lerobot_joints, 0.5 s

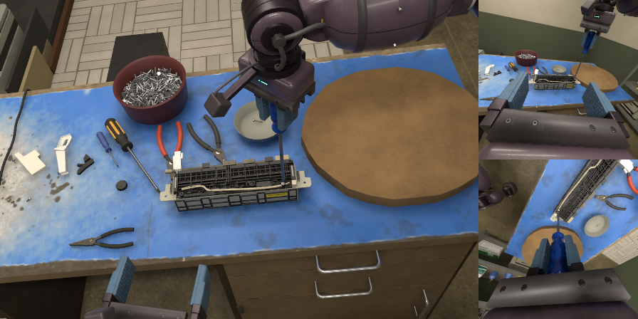R joints 82 64 -67 96 -91 87 -42, 654 -246 261, 1 0 -100, 100 3 1, 24. L joints 36 40 -37 112 -119 14 -13, 610 37 235, 55 -84 -1, -84 -55 0, 94. Torso joints 216. Camera 329 103 801, 47 -37 -80, -73 -67 -11
{"right_j1.pos": 81.8, "right_j2.pos": 64.0, "right_j3.pos": -66.7, "right_j4.pos": 96.1, "right_j5.pos": -91.1, "right_j6.pos": 87.3, "right_j7.pos": -42.3, "right_grip.pos": 26, "left_j1.pos": 35.9, "left_j2.pos": 39.6, "left_j3.pos": -36.5, "left_j4.pos": 112.0, "left_j5.pos": -119.4, "left_j6.pos": 13.7, "left_j7.pos": -12.8, "left_grip.pos": 100, "t1.pos": 216.1}

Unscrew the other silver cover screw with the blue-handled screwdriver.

{"right_j1.pos": 81.3, "right_j2.pos": 63.7, "right_j3.pos": -66.0, "right_j4.pos": 95.7, "right_j5.pos": -91.4, "right_j6.pos": 87.6, "right_j7.pos": 19.3, "right_grip.pos": 0, "left_j1.pos": 35.9, "left_j2.pos": 39.6, "left_j3.pos": -36.6, "left_j4.pos": 111.9, "left_j5.pos": -119.4, "left_j6.pos": 13.7, "left_j7.pos": -12.8, "left_grip.pos": 100, "t1.pos": 216.0}
